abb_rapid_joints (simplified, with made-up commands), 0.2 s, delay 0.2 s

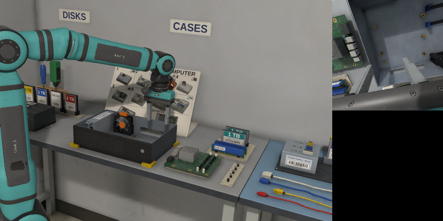R joints 53 -6 110 1 77 -32, 379 -415 927, 0 1 -100, 36 93 1, 65. Base. Camera -974 -509 1430, 94 5 -32, 6 -100 5
MoveAbsJ [52.8,-6.5,110.0,0.6,76.6,-31.6], v10, fine, tool0;
g_MoveTo 65.0;
Set_base [0.0,0.0,0.0];

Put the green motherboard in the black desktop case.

MoveAbsJ [66.5,-1.7,107.0,-0.1,74.7,-45.2], v400, fine, tool0;
Set_base [0.0,0.1,0.0];
